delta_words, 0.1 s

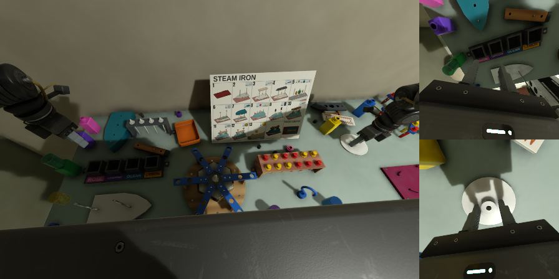R 683 608 372, 0 100 0, 92 0 39, 40. L -423 413 261, 0 100 0, 91 0 -42, 44. Base. Camera 1447, 0 84 54, 100 0 0

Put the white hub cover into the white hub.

R up 1 close 18 B500500500
